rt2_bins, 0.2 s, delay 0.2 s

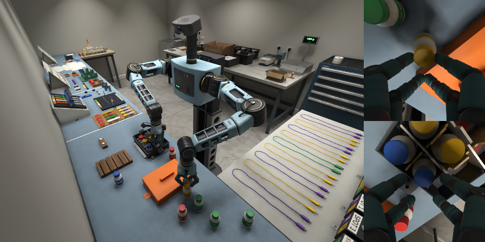R 383 82 90, 0 0 -100, -71 -71 0, 45, tips 19 -32 131, 19 29 131, -19 21 132, -19 -22 131. L 423 403 83, -1 0 -100, 71 -70 0, 25, tips 19 20 131, 19 -21 131, -19 -6 131, -19 6 131. Base. Camera 723 778 768, -49 -65 -57, -79 62 -3

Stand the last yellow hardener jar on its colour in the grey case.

0 128 115 145 128 128 138 162 128 128 128 128 128 128 128 128 128 128 128 128 127 124 161 128 128 128 237 128 127 128 128 128 128 128 129 128 128 127 128 128 128 128
